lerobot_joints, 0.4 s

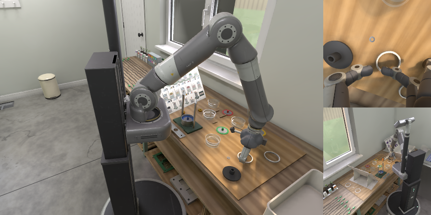R joints 16 41 4 112 -14 31 -60, 542 -108 46, -1 0 -100, 71 70 0, 19, tips 0 -22 158, 30 125 157, 0 20 160, -30 125 157. Torso joints 804. Base. Camera 26 -730 780, 12 84 -53, 99 -14 0
{"j1.pos": 16.1, "j2.pos": 40.9, "j3.pos": 4.0, "j4.pos": 112.4, "j5.pos": -13.7, "j6.pos": 31.5, "j7.pos": -60.4, "grip.pos": 12, "thumb_x.pos": 0.0, "thumb_y.pos": -22.3, "thumb_z.pos": 157.7, "index_x.pos": 30.3, "index_y.pos": 124.8, "index_z.pos": 156.9, "middle_x.pos": 0.0, "middle_y.pos": 19.6, "middle_z.pos": 159.9, "ring_x.pos": -30.3, "ring_y.pos": 124.6, "ring_z.pos": 157.1, "t1.pos": 804.0, "forward.pos": 0.0, "left.pos": 0.0, "turn_left.pos": 0.0}

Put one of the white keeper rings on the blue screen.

{"j1.pos": 15.7, "j2.pos": 43.1, "j3.pos": 3.8, "j4.pos": 112.3, "j5.pos": -13.4, "j6.pos": 28.9, "j7.pos": -59.2, "grip.pos": 12, "thumb_x.pos": 0.0, "thumb_y.pos": -22.8, "thumb_z.pos": 158.2, "index_x.pos": 30.3, "index_y.pos": 124.1, "index_z.pos": 157.2, "middle_x.pos": 0.0, "middle_y.pos": 19.3, "middle_z.pos": 159.9, "ring_x.pos": -30.3, "ring_y.pos": 124.6, "ring_z.pos": 157.2, "t1.pos": 804.0, "forward.pos": 0.0, "left.pos": 0.0, "turn_left.pos": 0.0}
